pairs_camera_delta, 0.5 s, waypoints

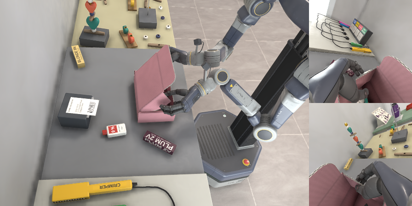R 12 -180 1075, -88 47 1, -39 -73 56, 0, tips 15 37 124, 23 50 125, 5 51 125, -10 43 56, -22 42 51. L 40 -7 954, -95 5 32, 14 -83 54, 43, tips 15 -18 124, 24 -76 125, 6 -76 125, -10 -41 64, -22 -39 59. Base. Camera 888, 10 -59 -80

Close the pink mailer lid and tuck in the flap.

R: position x=-1 y=+3 z=+3 rotation rx=+0.4 ry=+0.5 rz=-0.8 thumb thumb_x=+1 thumb_y=+18 thumb_z=-7 index index_x=-1 index_y=-8 index_z=-4 middle middle_x=+0 middle_y=-8 middle_z=-5 ring ring_x=+0 ring_y=+0 ring_z=+0 little little_x=+0 little_y=+0 little_z=+0 | L: position x=+25 y=+4 z=-2 grip=-1 thumb thumb_x=+0 thumb_y=+0 thumb_z=+0 middle middle_x=+0 middle_y=+0 middle_z=+0 ring ring_x=+0 ring_y=+0 ring_z=+2 little little_x=+0 little_y=+0 little_z=+1 | base forward=+0 left=+0 turn_left=+0.0
